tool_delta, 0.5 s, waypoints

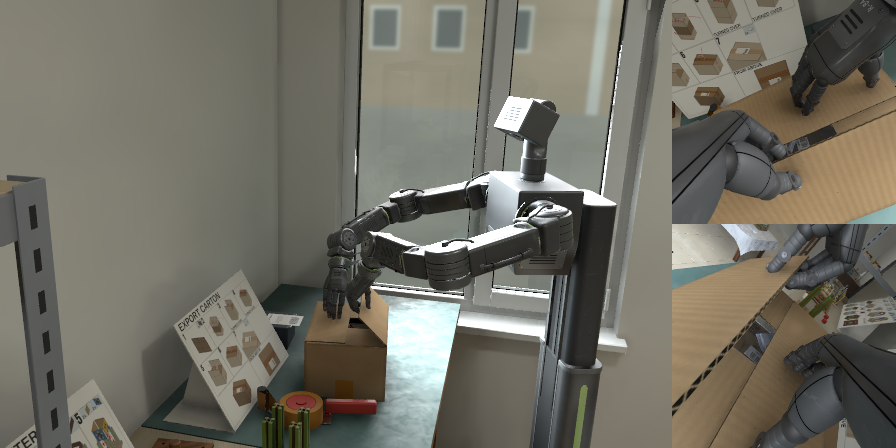R 26 738 1759, -1 100 -1, -15 -1 -99, 81, tips 13 -11 103, 18 89 104, 3 90 105, -10 90 102, -24 88 86. L 94 687 1659, 38 89 26, 92 -40 4, 0, tips 13 -32 105, 18 -45 105, 3 -45 105, -11 -46 102, -23 -49 92. Base. Camera 1714, 1 26 96, 100 -2 0

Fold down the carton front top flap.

R499500503501500500499t500500500i500500500m502499501l500500499 L499488504501499499510t500508499i500493500m501493500r500493500l499494500 B500500500
